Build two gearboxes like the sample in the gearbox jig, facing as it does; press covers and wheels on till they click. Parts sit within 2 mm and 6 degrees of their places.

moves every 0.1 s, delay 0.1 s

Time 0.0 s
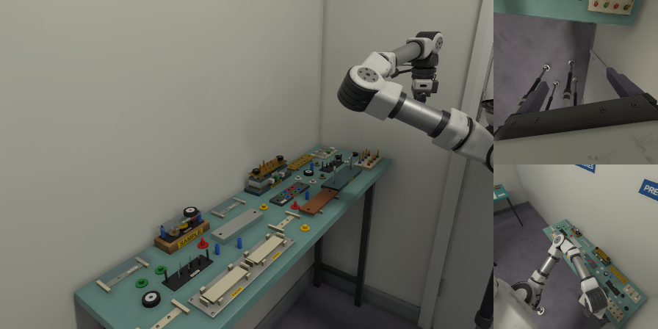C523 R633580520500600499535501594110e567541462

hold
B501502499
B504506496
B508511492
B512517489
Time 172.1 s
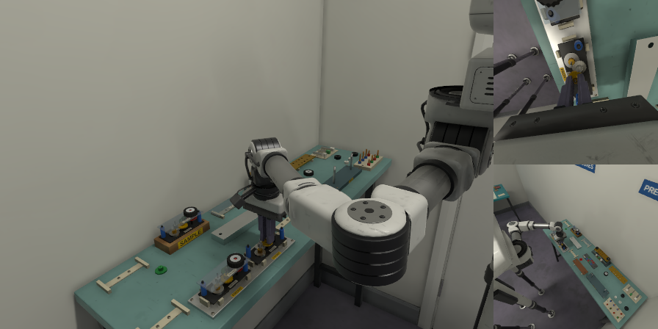C523 R506628428500600500422500563009e536567342

hold
hold
hold
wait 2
R500493500
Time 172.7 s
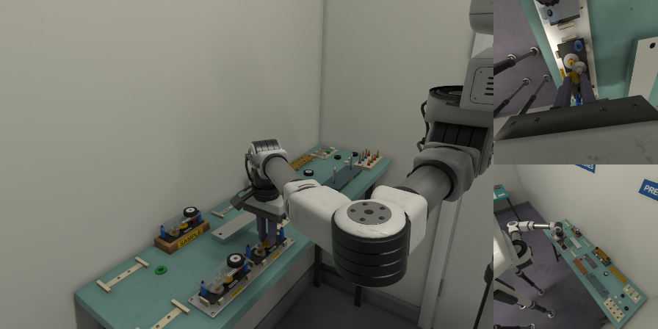C523 R506628428500600500422500563018e536567342

R499485500
R493477498
R483474496500500500505
R467479494e494490505
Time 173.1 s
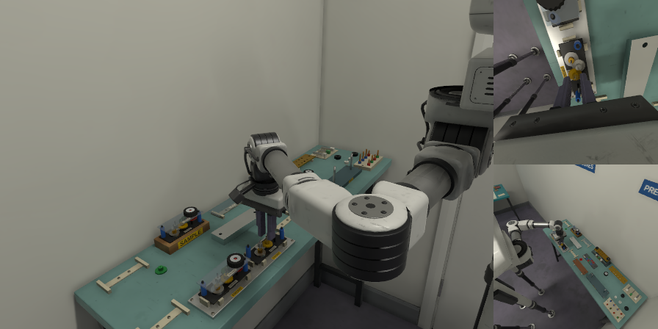C523 R504621427500600500422500563018e535562342

R455489492e491496509
R448496491e489500512
R447498490
R447501490
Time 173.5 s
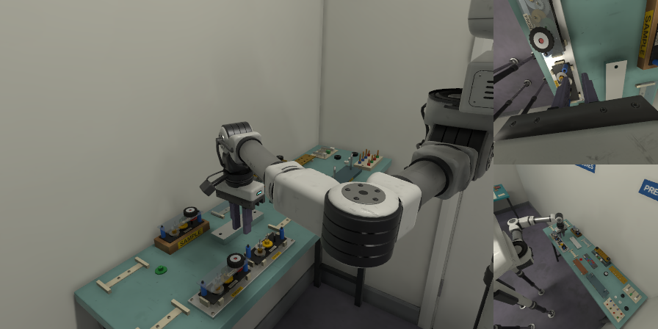C523 R485616424500600500422500563023e531561347

R446502490
R446504490
R447506490
R448511490
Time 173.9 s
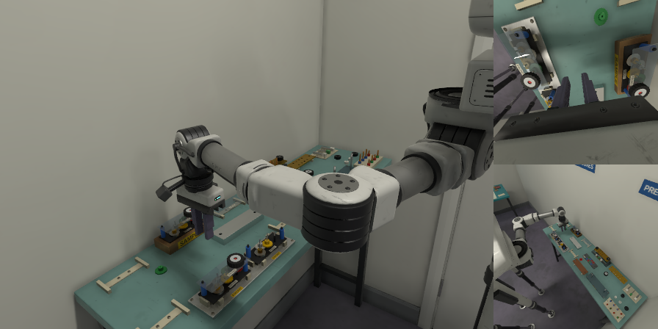C523 R463617420501600500422500563023e524561355

R450516491
R459523493
R469528495
R482526497
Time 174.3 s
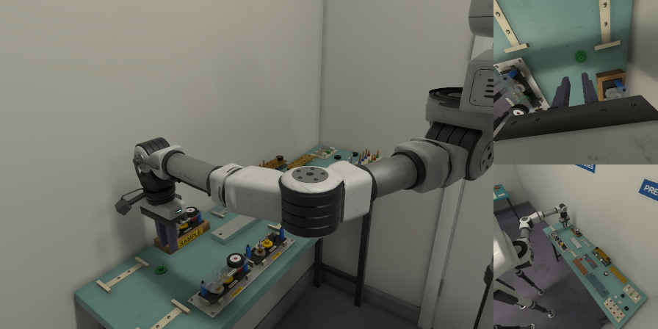C523 R444624416501600501422500563023e518565366

R492520498
R498511499
hold
hold
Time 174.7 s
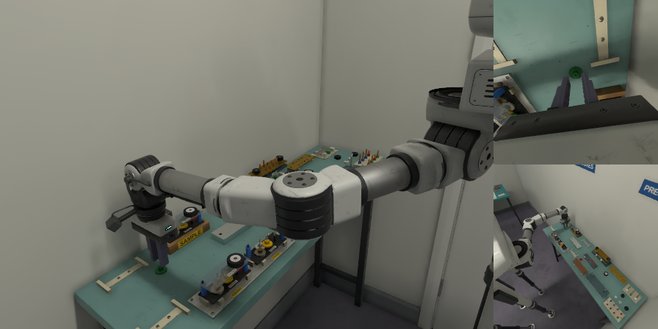C523 R441631416500600500422500563023e518567367

hold
R500504500
R500509500
R500511500
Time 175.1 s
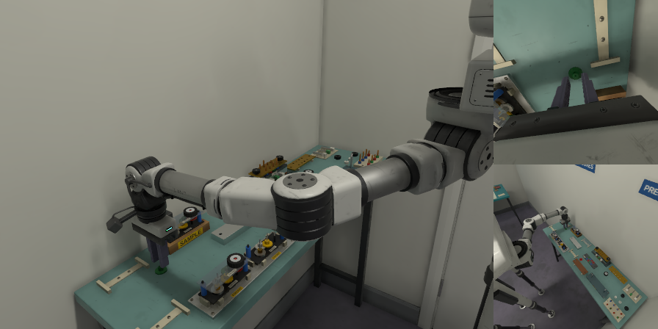C523 R441633416500600500422500563023e518568367

R499510500
R500506499
hold
R500500500
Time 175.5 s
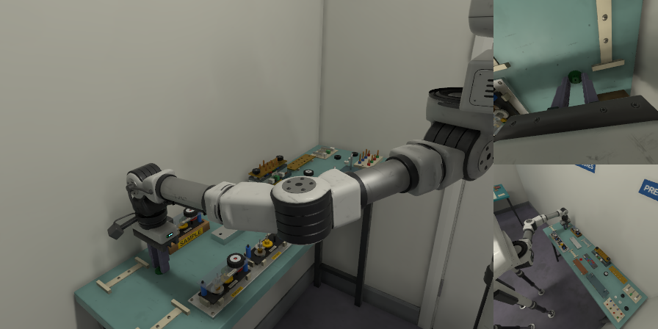C523 R441636416500600500422500563023e518569367

R500500500500500500477
hold
R500500500
hold
hold
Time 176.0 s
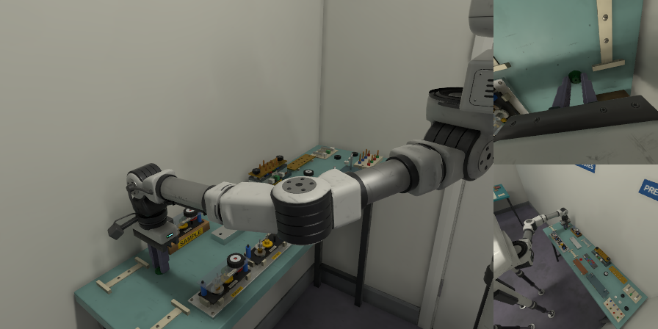C523 R441636416500600500422500563009e518569367

hold
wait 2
R500493500
R501485500
R506474501
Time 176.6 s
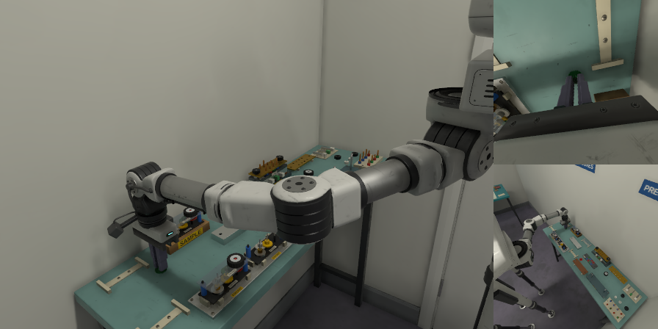C523 R441633416500600500422500563009e518568367

R514467504
R525464507
R536466509e511487479
R544473511e512492478
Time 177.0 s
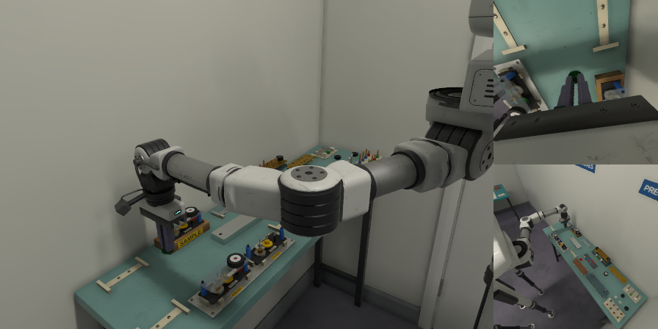C523 R451619418499600500422499563009e521561360

R548480513500500499500
R551486513
R552491513
R553493514
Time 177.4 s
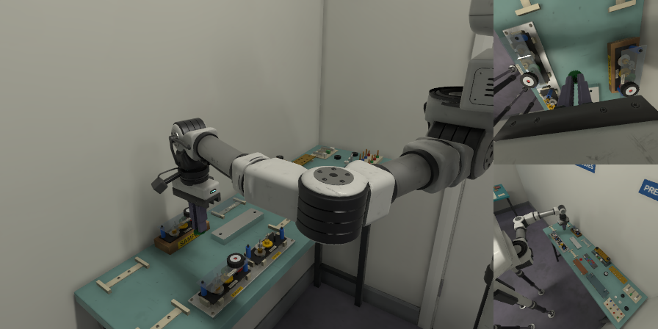C523 R471612423499600500422499563009e527559352

R553495514
R553497514
R552499514
R548501513
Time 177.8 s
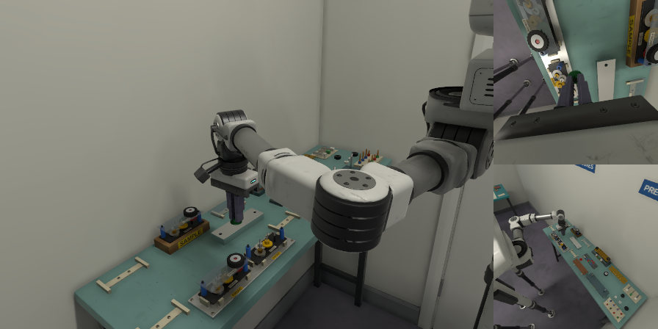C523 R493610429499600500422500563009e531558347

R542503512
R530506508
R517508504
R507506502
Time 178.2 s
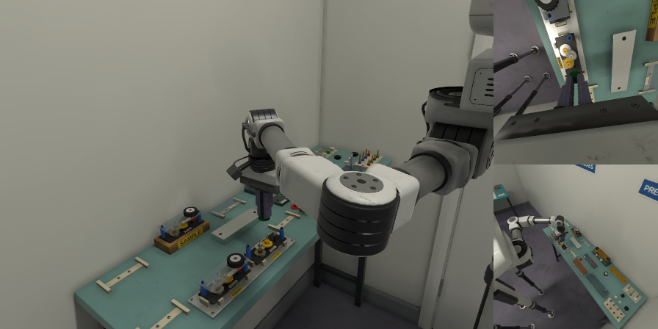C523 R506612432500600500422500563009e532559345

hold
hold
hold
R499510500
R499519500
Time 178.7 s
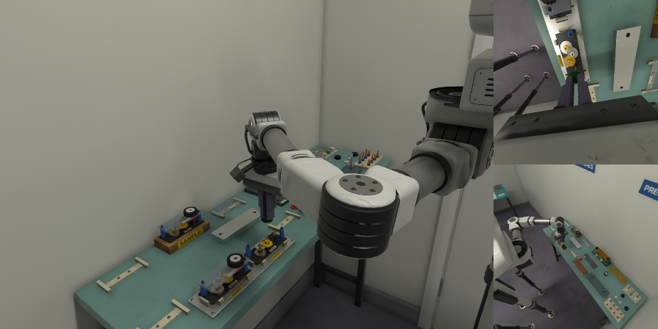C523 R507613432500600500422500563009e532559345

R499520500
R500515500
R500510500
R500508500
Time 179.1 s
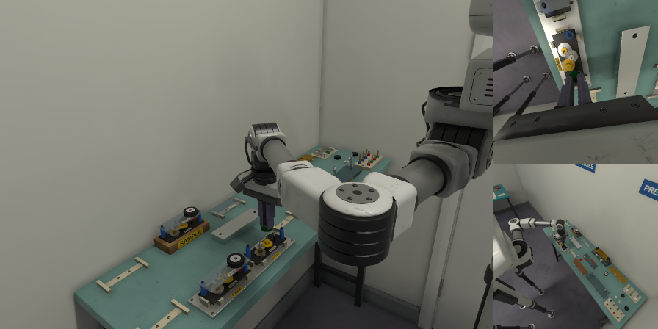C523 R507621432500600500422500563009e532563345

R500506500
R500505500
R500504500
R500504500
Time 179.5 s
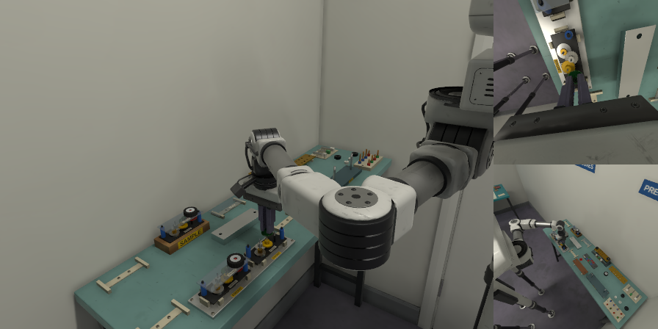C523 R507623433500600500422500563009e532564345

hold
hold
hold
hold
R500503500
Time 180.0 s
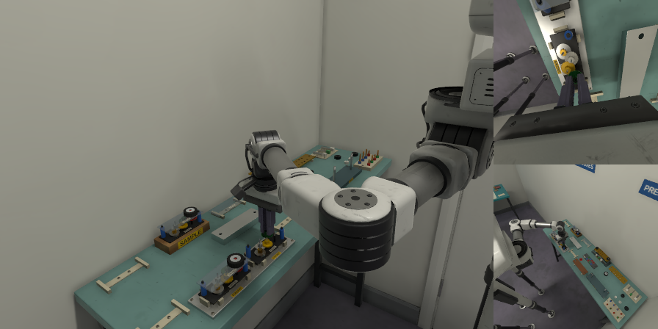C523 R507624433500600500422500563009e532564345

R500505500
R500507500e500508501
R500506500500500500510
R500504500500500500509
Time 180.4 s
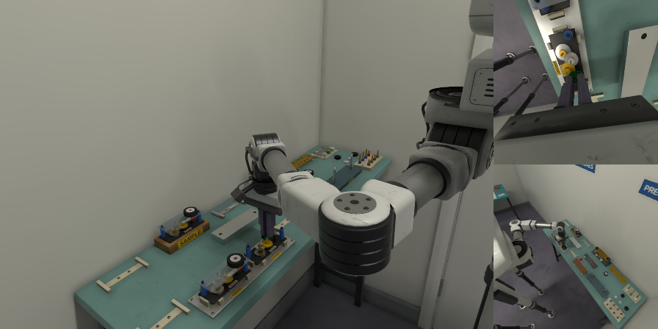C523 R507626433500600500422500563009e532566346

hold
hold
hold
hold
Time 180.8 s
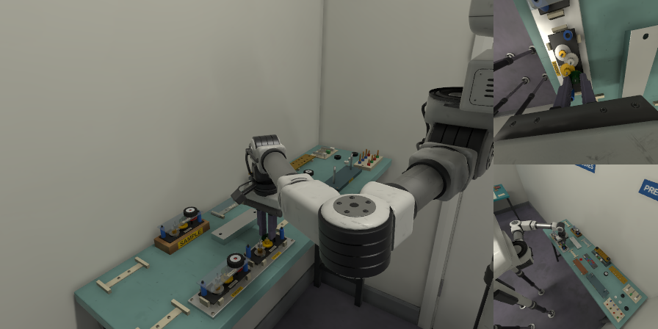C523 R507627433500600500422500563018e532567346

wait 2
R500494500
R501487501500501500500
R504481509500506500500
R508480519500512500506
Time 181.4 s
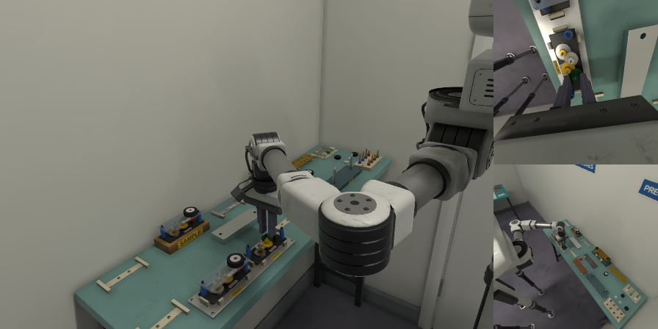C523 R507623433500600500423500564018e531564346

R513486530500519500500
R517493536500524500500
R519498539500527500500
R519499540500527500500
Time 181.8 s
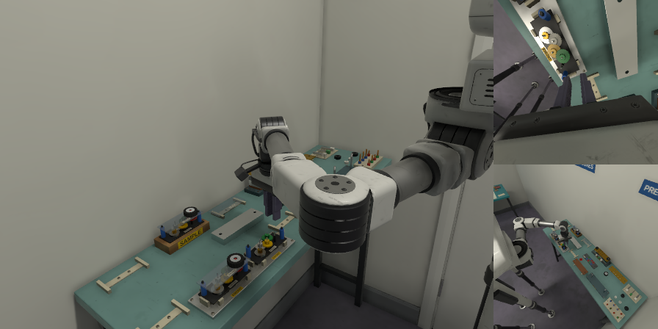C523 R513618446500600500445500583020e523561358

R519500541500527500500
R518500541500527500500
R518501540500527500500e482502541
R519502540500527500500e485504542
